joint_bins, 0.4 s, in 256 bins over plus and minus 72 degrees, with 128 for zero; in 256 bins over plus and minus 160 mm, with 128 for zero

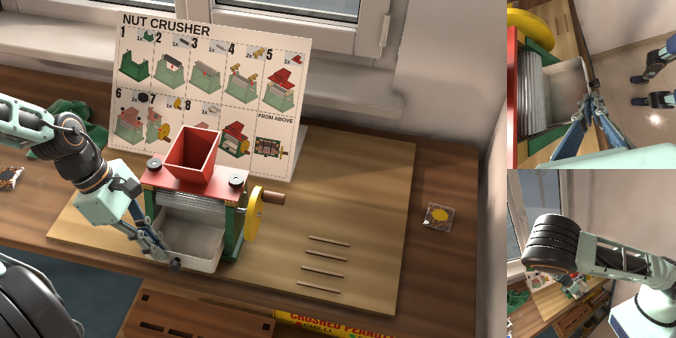R joints -80 67 -48 111 34 34 -88, 406 163 69, 16 -46 -88, -96 -29 -3, 2. Torso joints 449. Base. Camera -100 -344 948, 61 37 -70, 52 -85 0

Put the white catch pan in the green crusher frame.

132 131 128 121 126 130 129 0 128 128 128 128
